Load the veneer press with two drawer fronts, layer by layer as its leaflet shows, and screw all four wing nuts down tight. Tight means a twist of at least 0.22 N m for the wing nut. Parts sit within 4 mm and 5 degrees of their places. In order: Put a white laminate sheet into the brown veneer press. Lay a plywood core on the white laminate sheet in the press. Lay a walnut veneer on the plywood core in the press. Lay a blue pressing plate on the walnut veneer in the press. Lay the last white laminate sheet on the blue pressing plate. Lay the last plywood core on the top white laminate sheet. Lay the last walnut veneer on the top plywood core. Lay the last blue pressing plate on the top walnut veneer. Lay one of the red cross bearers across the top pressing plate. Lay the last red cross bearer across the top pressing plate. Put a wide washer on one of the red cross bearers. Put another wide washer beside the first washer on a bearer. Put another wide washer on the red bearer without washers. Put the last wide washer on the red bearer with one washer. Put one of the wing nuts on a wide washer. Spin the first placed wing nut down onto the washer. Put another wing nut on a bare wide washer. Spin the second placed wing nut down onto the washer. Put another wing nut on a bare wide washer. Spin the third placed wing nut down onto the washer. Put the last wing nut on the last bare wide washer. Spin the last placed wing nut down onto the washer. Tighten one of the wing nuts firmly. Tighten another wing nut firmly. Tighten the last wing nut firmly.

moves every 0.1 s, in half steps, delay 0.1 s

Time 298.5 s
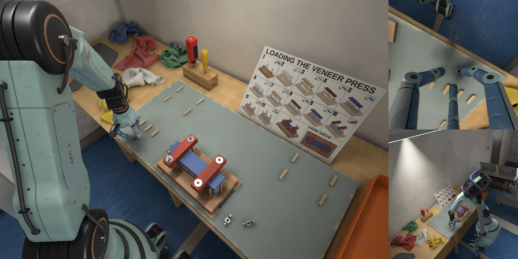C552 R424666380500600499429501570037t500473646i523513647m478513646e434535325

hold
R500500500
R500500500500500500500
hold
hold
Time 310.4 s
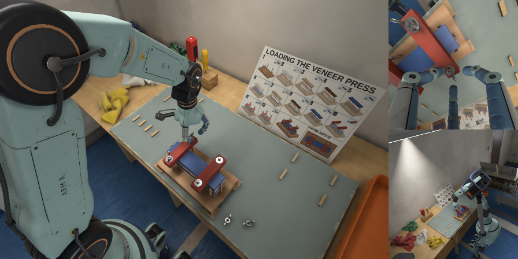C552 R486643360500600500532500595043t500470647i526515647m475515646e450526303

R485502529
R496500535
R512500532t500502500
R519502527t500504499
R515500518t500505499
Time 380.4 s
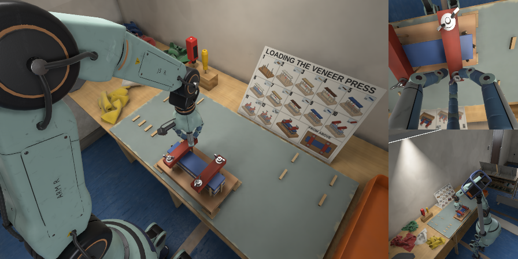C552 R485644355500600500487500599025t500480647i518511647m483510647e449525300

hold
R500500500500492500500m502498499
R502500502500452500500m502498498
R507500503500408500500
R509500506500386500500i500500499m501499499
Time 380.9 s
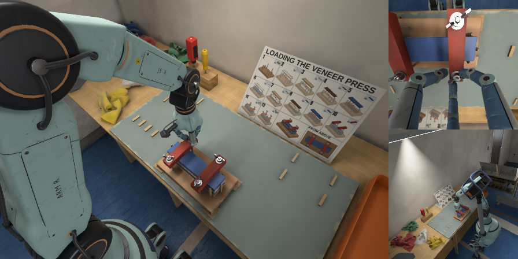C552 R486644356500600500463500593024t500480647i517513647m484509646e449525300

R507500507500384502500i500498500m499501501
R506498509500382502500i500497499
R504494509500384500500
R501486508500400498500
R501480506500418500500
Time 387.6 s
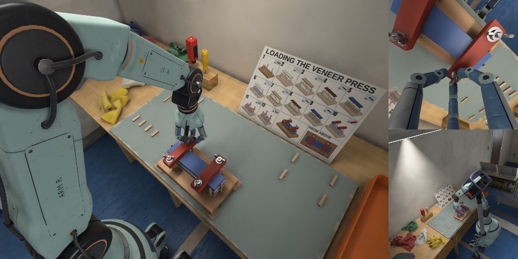C552 R487644356500600500433500575024t500480647i517508646m482511647e450525301

R491500495500612500500i499505501
R489500498500614500500m502498499
R490500502500612500500
R491502504500612500500
R491502504500612498500
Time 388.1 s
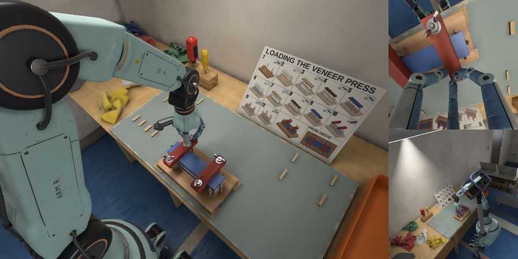C552 R485644356500600500521500598024t500480647i517509646m482510647e449525300

R493500505500612498500i500505501
R495500507500598500500m503498500
R500500502500518500500
R506500497500430500500
R507498495500390502500i501503501m502498499
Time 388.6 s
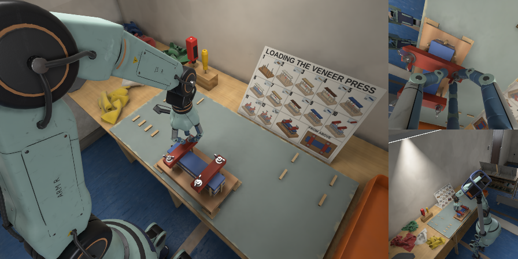C552 R484644356500600500563500578023t500480647i516513647m484509647e448525301

R509494494500382502500i501501500m500500499
R510488498500380500500i501497500m498501500
R510482500500382500500i500497499
R509482503498384500500i500497499
R509484505498382500500
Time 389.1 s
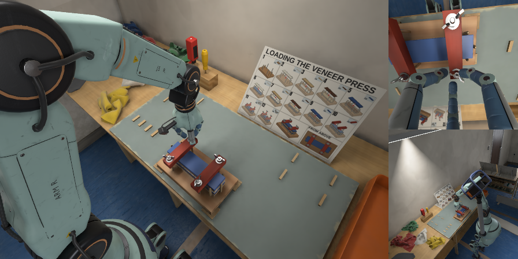C552 R486641356500600500470500595024t500480647i517511647m483509646e448524299

R507490507500384500500m500501500
R507498507500390502500
R505500507500392500500
R504500509500390500500
R500500510500392500500
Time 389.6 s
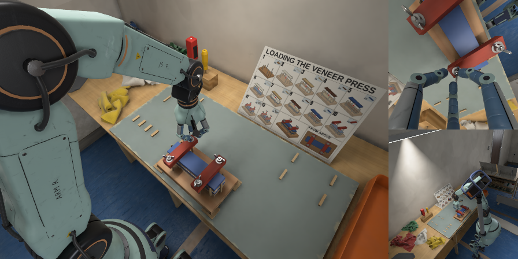C552 R488639357500600500402500520024t500480647i517510646m483510646e449524300

R497502509498392500500
R495502509500390500500
R495502509500398500500
R497510505500436500500
R498518500
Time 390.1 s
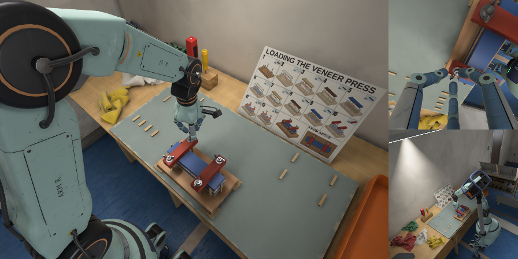C552 R487640360500600500427500432024t500480647i517510646m483510646e449525301

R500520500500502500500
R502518500500510500500
R500512498500508500500
hold
R500500500
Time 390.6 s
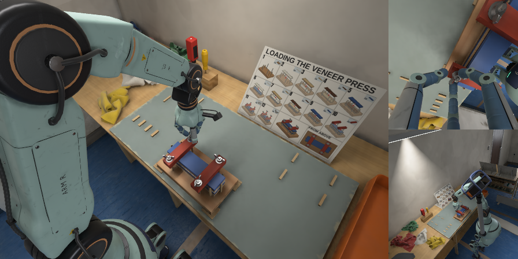C552 R487644360500600500426500432024t500480647i517510646m483510646e451526303

hold
R502500500500508500500
R502500498500548500500
R503500493500590500500
R503500491502610500500
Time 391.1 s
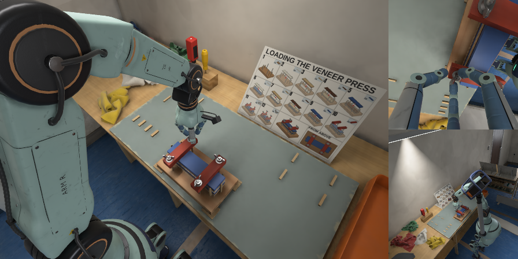C552 R487644359500600500408500461024t500480647i518508646m483511647e451526303

R502500489502614500500
R500500490500616500500i499503501m500498500
R496500491500614500500i499504501
R495500493500614498500m501497500
R493500493500614500500i498505500m501497499
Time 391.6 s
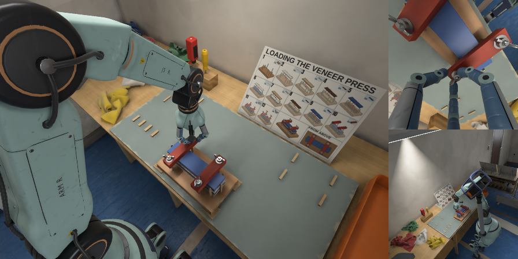C552 R487644356500600500421500561024t500480647i518508647m482511647e450525301

R491500495500614500500
R491500497500614500500
R492500499500616500500i499505500
R492500499500614500500
R490500502500614500500
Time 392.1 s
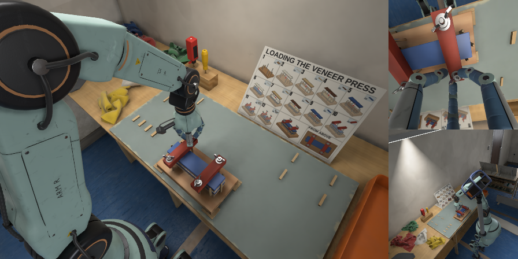C552 R485644356500600500506500600024t500480647i517509646m482510647e449525301

R491500504500612500500i499505501
R493500507500614500500m502498499
R494500509500614500500
R495500509502612498500
R497500509502614498500i500504501
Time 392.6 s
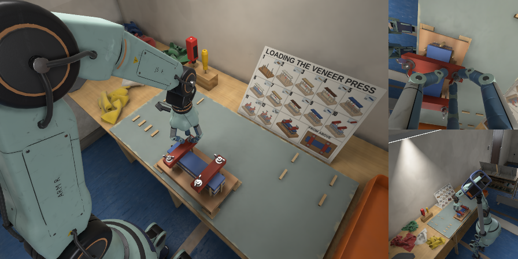C552 R483644357500600500590500544024t500480647i516510647m482510647e449525301

R500500510500616500500m503498499
R502500510500614500500i501504500m503497499
R504500509500614500500
R505500507502614500500
R507500507502614498500
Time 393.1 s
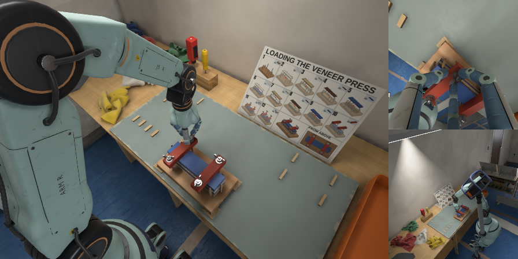C552 R483644360499600500575500434025t500480647i517510646m482511647e449526303

R509500505500608498500
R507500503500582500500m503496498
R504500501500554500500
R504500501500538500500m503495498
R504500501500536498500
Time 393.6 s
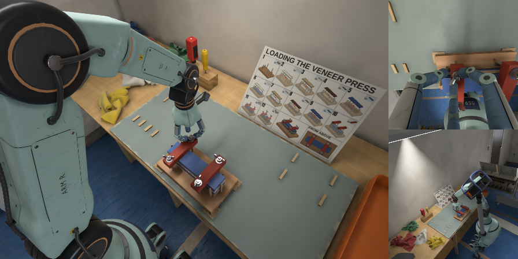C552 R485644360499600500520500402025t500480647i518510647m482511647e450526304

R502500502500536498500i498504500
R502500500500536500500m504494498
R504500499500536500500
R504500499502534500500i496505500
R502500500502522500500m504490497
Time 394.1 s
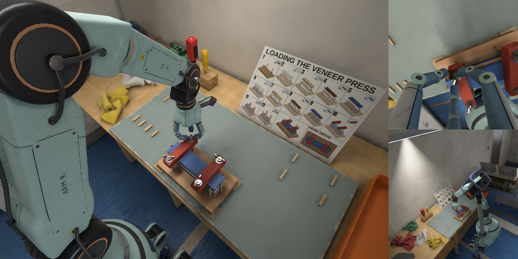C552 R486644360500600500488500401027t500480647i520507646m482514647e450526304

R500500500500512500500m505489497
Rm505488497
R498502500500504500500m506487496
Ri495510501m506486496
Rm506485495
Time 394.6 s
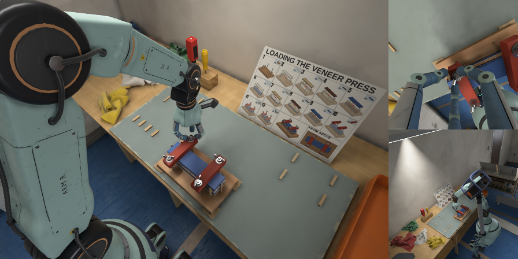C552 R486644360499600500480500402027t500480647i520504646m482515648e450526304

Ri495511500m506485495
Ri494512500m506484495
Ri494513500m506483495
R500500502500504500500i493514500m506482494
R500500502500506500500i493515500m507481494
R500502502500508500500
R500500502500508500500i492516499m507480493
Ri492517500m507479493
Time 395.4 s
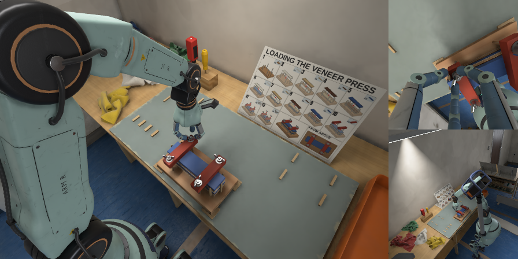C552 R486644360499600500477500403027t500480647i520504646m482515647e451526304

Rm508478492
Ri492519500m508477492
Ri491519499m508476491
Ri491520499
Rm509475491
Ri491521499m509474490
R496500501502470500500i491522499m509473490
R492500501502422500500i490522499m509473489
R490500500500394500500i490523499m510473489
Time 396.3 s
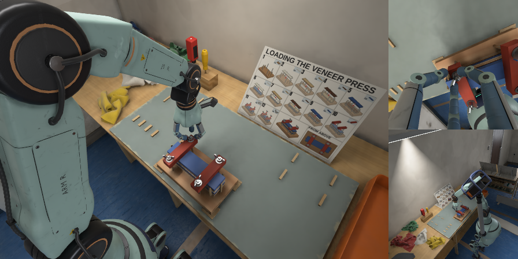C552 R485644360499600500505500400025t500480647i518509647m481510647e450526304

R490500500500388500500i490521498
R489500498500384500500i491516498
R491498495500384500500i493512498m508482490
R492496491500382500500i495507498m507488492
R496496489498382502500i497502499m505497497
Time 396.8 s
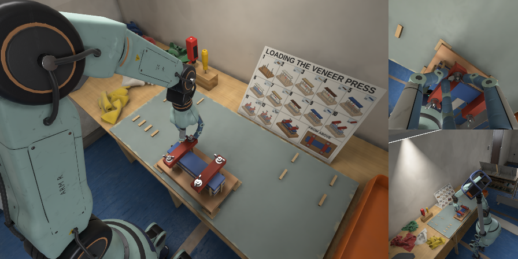C552 R483644360500600500586500448028t500480647i511526646m486488639e449526303

R500490490498392502500i500497500m496513507
R501484492500402500500i505488502m493518509
R501480494500410500500i507486501m493517507
R503476493498416500500i506488501m497512504
R506480487498416500500i503493500
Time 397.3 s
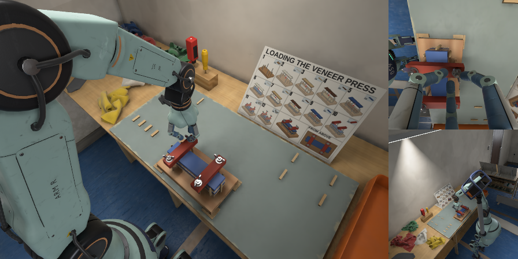C552 R483641357500600500592500539023t500480647i515515646m483505646e447524299

R506486479500408502500i502497500
R507490462500402502500
R510490443498400500500m500501500
R516492428498400500500
R518494418498400500500
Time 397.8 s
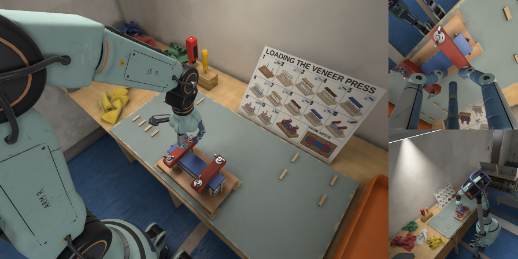C552 R486637345500600500520500598024t500480647i517510647m483510647e443521291

R519496411498400500500
R517498412498402500500
R516500416498400500500
R515502426498400500500
R511506445498402500500
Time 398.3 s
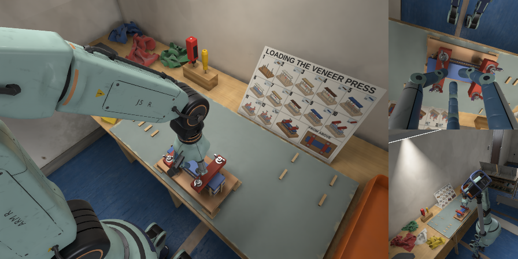C552 R490636322500600501434499575024t500480647i517510647m483510647e436519282

R507508460498402500500
R504506479498430500500
hold
R500500500500494498500
R500500500
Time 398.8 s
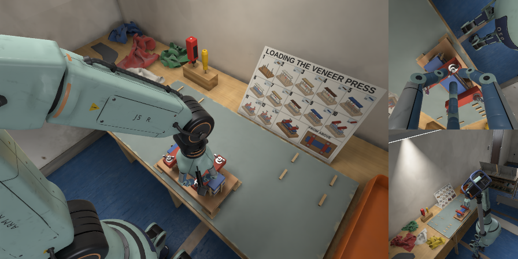C552 R491638317500600500406500534024t500480647i517510647m483510647e436519282

R500500500500500500500
hold
hold
hold
R510504498500468500500
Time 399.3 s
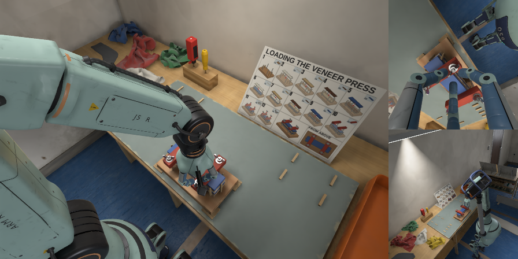C552 R491638317500600500406500534024t500480647i517510647m483510647e435519281

R518508499500438500500
R515510503500426500500
R505510505500430500500
R499514504500456500500
R498518500
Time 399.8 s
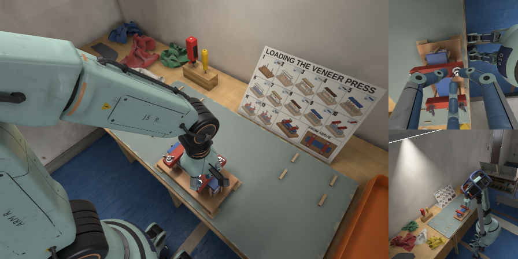C552 R494640317500600500402500481024t500480647i517510647m483510647e439519283

R500520500500502500500
R500518498500516500500
R499512496500554500500
R501504492500590498500
R498500490500604498500
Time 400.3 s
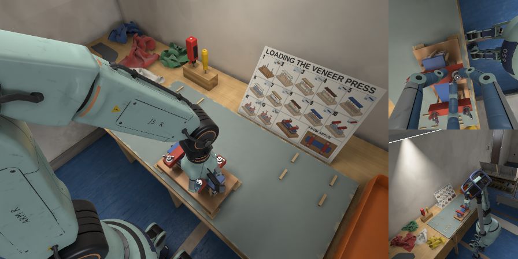C552 R494644317500600500400500506024t500480647i518509646m483510647e442520285

R497500492500606500500i499502500
R495500493500608500500
R493500493500608500500m500498499
R491500495500606500500i498503501
R491500497500608500500i498504501m501498499
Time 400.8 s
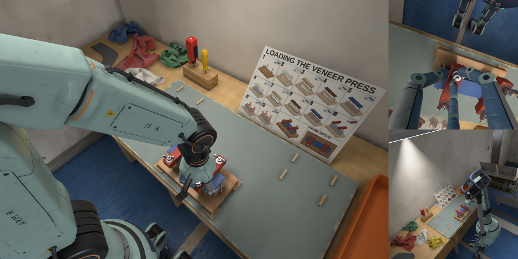C552 R493644315500600500451500587024t500480647i518508646m482511647e440519284

R492500499500608498500
R490500502500608498500i499504500
R491500504500608500500i499504500
R493500505500608500500
R493500505500608500500i499505500m502498499
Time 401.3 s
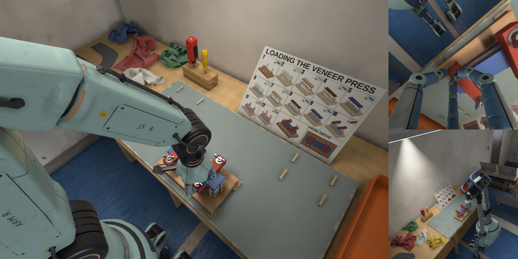C552 R490644315500600500556500583024t500480647i517509647m482510647e438519283

R495500507500608500500
R497500509500608500500i500505500
R497500509500592500500m503498499
R500500502502514500500m503499499
R503500493502432500500
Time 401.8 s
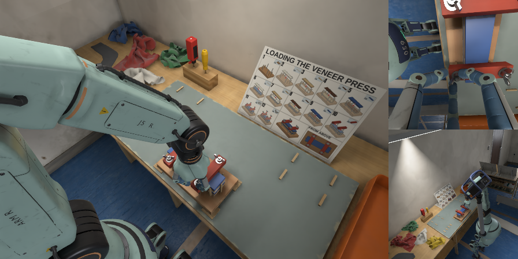C552 R489644317500600500598500520024t500480647i516511646m482510647e439519284

R505498491500392500500
R507494493500382500500i501500500m500501500
R507488495500382500500i501497500m499501500
R508482497498382500500
R510482498498384500500
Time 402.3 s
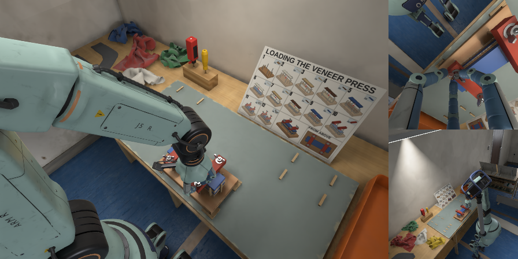C552 R491642315500600500536500593024t500480647i517512646m484510646e437519283

R510484500500382502500i500499500
R511490502500384502500
R509496503500388500500
R507500505500392500500
R505502507500390500500
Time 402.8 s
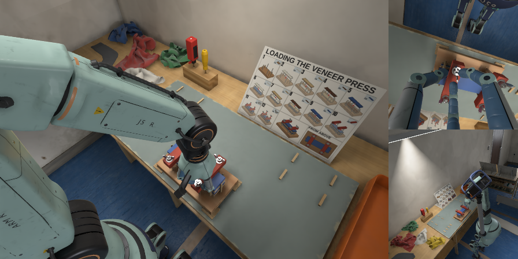C552 R493639315500600501435500576024t500480647i518510646m483510646e437519282

R506502509500390500500
R504500509500390500500
R501500508500390500500
R499502508500398500500
R499510506500436500500
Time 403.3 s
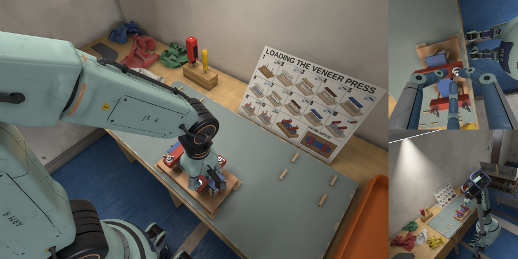C552 R494640317500600500403500477024t500480647i518510646m483510646e439519284

R498518502
R500520498500502500500
R500518498500510500500
R500512498500508500500
R500504500
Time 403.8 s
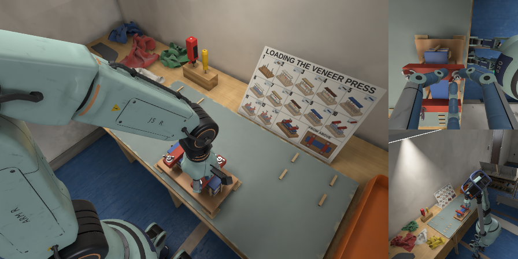C552 R494644318500600500404500471024t500480647i518510646m483510646e442520286

hold
hold
R501500496500548500500
R501500492500594500500
R499500492500612498500
R497500492500614498500m500499500
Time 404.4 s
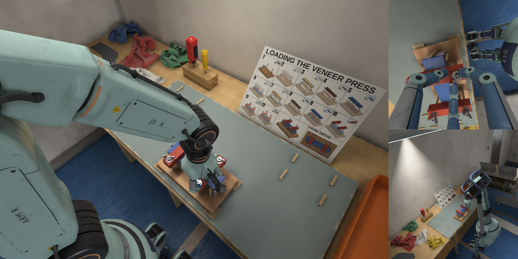C552 R494644317500600500400500505025t500480647i518509646m483511646e442520285

R495500493500616500500m500498501
R493500493500614500500i498503501
R491500494500614500500
R491500495500616500500i498504501
R492500499500616500500i498505500m501498499
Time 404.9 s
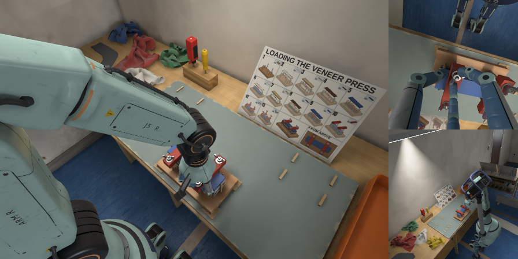C552 R492644314500600500465500594024t500480647i518508647m482511648e439519284

R490500502500614500500
R491500504500614498500
R491500506500614500500
R493500507500614500500i499505500m502498499
R495500507500616500500
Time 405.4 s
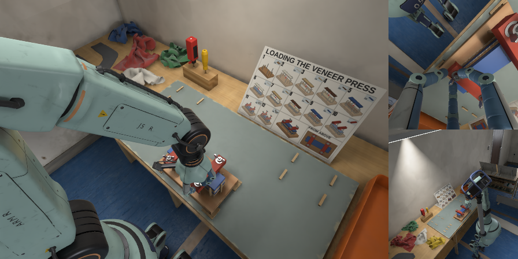C552 R490644315500600500557500582024t500480647i517509647m481510647e438519283

R497500509500616500500
R497500509500614500500m503498498
R500500510500614498500
R502500510500616498500
R504500509502614498500
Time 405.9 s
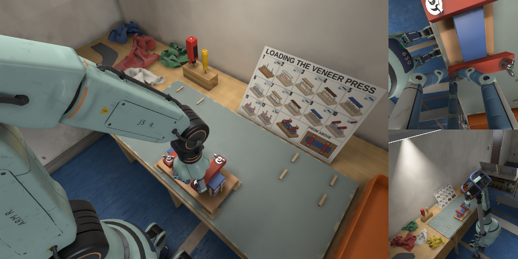C552 R489644317500600499599500490025t500480647i517510647m482511647e439519284

R505500507502614500500
R507500507500614500500m503497498
R509500505500612500500
R509500503500614498500m504496498
R508500501500610498500m504496499
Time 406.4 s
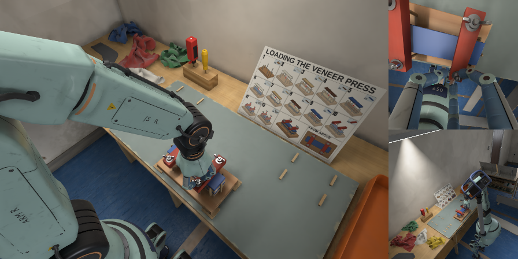C552 R491644319499600500540500408025t500480647i517511647m482511646e441520285

R506500501500582500500i499503500
R504500499500554500500i499503500
R504500499500538498500
R502500500500534498500m503495498
R502500500500536500500
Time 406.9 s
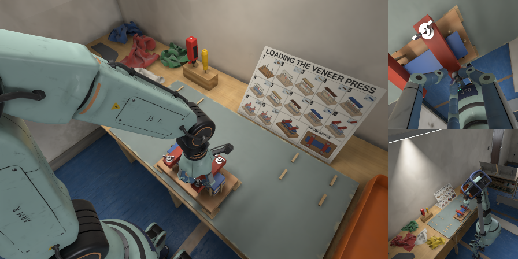C552 R492644319500600500472500404025t500480647i518510647m483511647e442520286

R504500499500536500500i498503500m503494498
R504500499500536500500
R502500500500534500500i497504500
R502500500500522500500
R500500500500510500500m503493498
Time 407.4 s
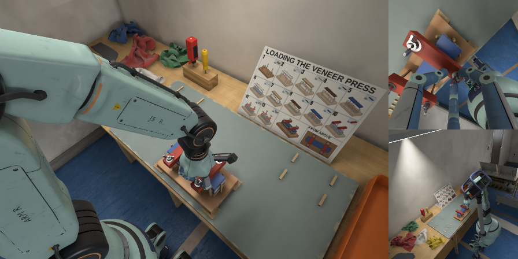C552 R493644319500600500443500418025t500480647i519510647m483511647e442520286

R500500500500504500500
R500500500500504500500i496504500
Rm503493498
hold
hold
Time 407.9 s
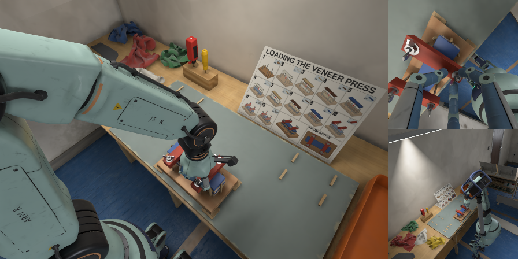C552 R493644319499600500438500421025t500480647i518509647m483511647e442520286

R496500503500452500500m503492498
R493500505500404500500i496505499
R491498504500384500500
R490492500500384500500i498501499m502497498
R491486497500384502500i502497500m500501500
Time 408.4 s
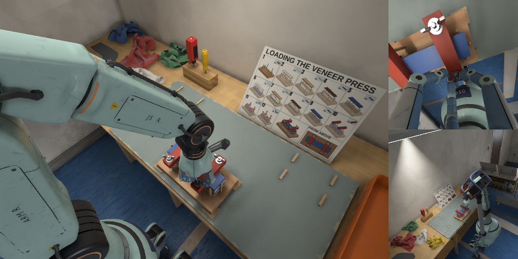C552 R491644319500600500512500401021t500480647i514514646m485504645e440519285

R491482495500382502500i503496500m498505501
R493482495500384502500m497506502
R493486493500382502500
R494492491500386502500
R496498491500388500500
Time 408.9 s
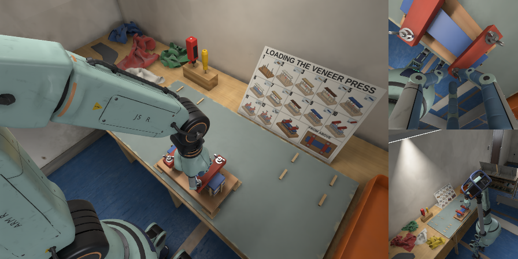C552 R489640318500600500590500456023t500480647i517510646m483509646e437519282

R500500490500386500500
R502500489498388502500
R503500491498388502500
R505500493500388500500
R507500493500388500500
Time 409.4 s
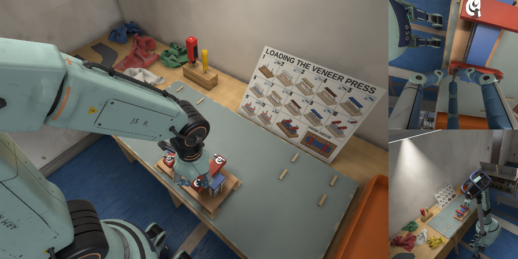C552 R489640316500600500583500556024t500480647i517510646m483510647e435518281

R507502495500394500500
R504510497500436500500
R500518500
R500522500500502500500
R500518500500508500500
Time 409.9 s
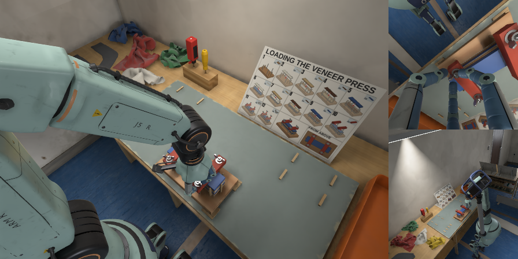C552 R490642315500600500537500593024t500480647i517510646m483510647e437519282

R500510500500508500500
R498504500
hold
hold
R498500500500516500500
R498500502500534500500
